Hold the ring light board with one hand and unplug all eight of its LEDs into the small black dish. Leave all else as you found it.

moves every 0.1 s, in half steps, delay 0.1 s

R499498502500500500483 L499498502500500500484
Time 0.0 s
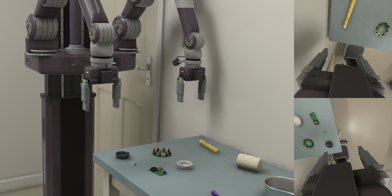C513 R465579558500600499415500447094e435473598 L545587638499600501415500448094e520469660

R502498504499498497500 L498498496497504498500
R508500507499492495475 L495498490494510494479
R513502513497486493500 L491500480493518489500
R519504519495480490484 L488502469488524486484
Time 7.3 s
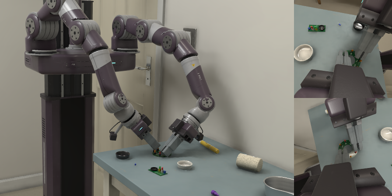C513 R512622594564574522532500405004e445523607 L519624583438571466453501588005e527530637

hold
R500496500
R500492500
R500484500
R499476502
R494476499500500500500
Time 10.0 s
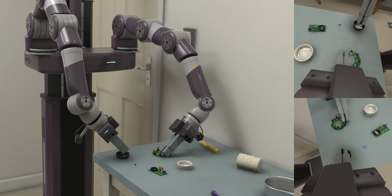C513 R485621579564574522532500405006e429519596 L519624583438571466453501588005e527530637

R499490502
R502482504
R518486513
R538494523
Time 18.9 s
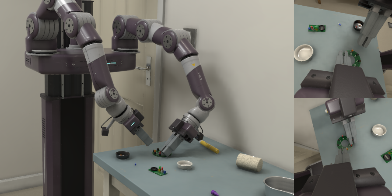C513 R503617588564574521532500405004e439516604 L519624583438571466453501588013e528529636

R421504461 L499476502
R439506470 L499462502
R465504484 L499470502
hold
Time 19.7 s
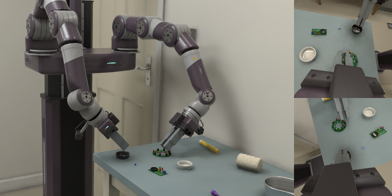C513 R485618579564574521532500405004e428516597 L519618583438571466453500588012e528524636

R504510505 L492498514
R510520506 L484498526498500499540
R507516504 L483498532500500500540
R502506501498500499510 L484498530500502500540
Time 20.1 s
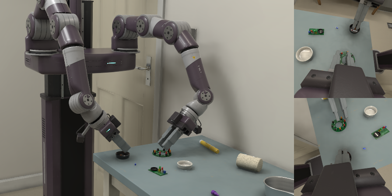C513 R486621579564574522532500405004e429518597 L517618586439571466453501588036e528521636

R499502502498500499507 L489498519500502500528
R499498502 L495500509
R497488501500502500500 L499510502
R502482501 L499520502
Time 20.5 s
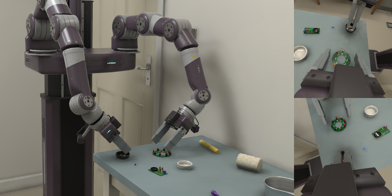C513 R486621579564574521532500405011e429519597 L515619589438571467453501588079e528519637

R521486508 L498522503
R545494518 L499518502
R569498525 L499514502
R583498529 L499510502
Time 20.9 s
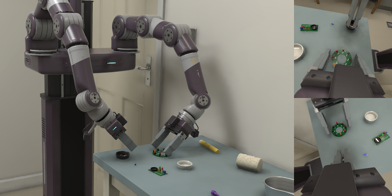C513 R493619581564574521531500405011e432517599 L515623589438571467453501588079e528524637

R581498528e551510517
R571498526 L499500502500500500487
R551500519
R532502512
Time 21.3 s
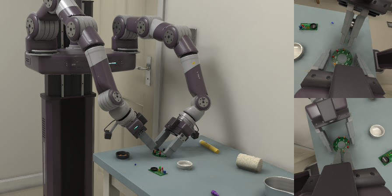C513 R508619586564574521531500405011e442520603 L515624589438571467453501588077e528525637

R515502507
hold
L497500501500500500496
hold
hold
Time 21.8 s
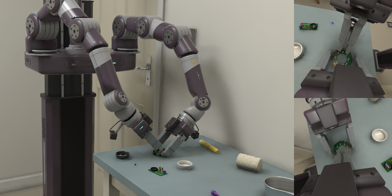C513 R513620588564574521531500405011e445521604 L515624589438571467453501588069e528525637

R499498502
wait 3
R498504499
R498510499
R498510499
R500508500
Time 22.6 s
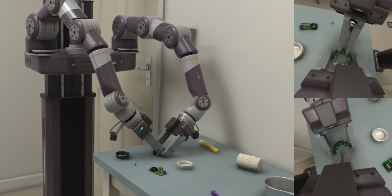C513 R513621588564574521531500405011e445523604 L515624589438571467453501588069e528525637

hold
hold
hold
R497498501500502500489
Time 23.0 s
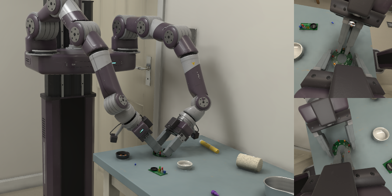C513 R513622588564574521531500405011e445524604 L515624589438571467453501588069e528525637

hold
R497498501500500500500
hold
hold
R497494501
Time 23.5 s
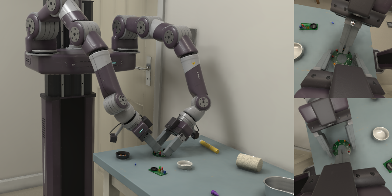C513 R513622588564574521531500405004e445524604 L515624589438571467453501588069e528525637

R497488501
R500480500
R497474501
R486476496
